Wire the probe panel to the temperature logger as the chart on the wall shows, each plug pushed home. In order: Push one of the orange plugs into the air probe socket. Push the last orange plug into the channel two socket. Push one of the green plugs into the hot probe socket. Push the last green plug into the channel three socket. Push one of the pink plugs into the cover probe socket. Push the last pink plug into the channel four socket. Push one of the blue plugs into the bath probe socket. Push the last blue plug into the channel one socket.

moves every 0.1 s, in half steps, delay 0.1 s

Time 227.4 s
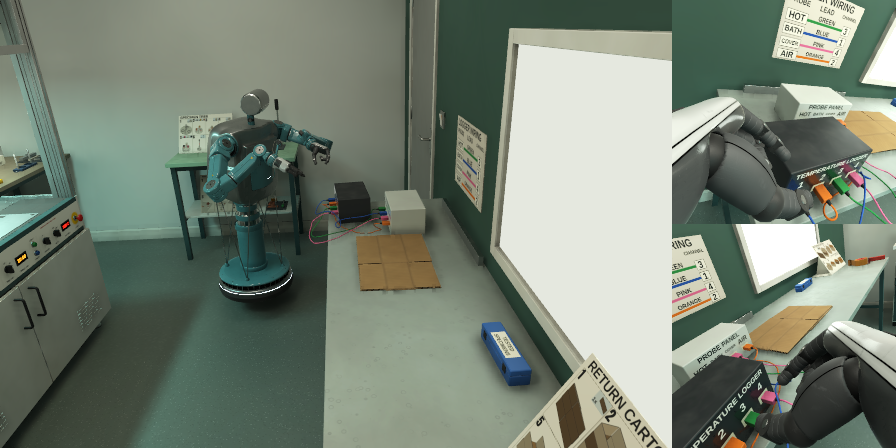C523 R449662792581556518524497403022t515521624i515573625m506543574e346676786 L471662838492555417400500510022t515479625i515427625m506456574e472667943

done
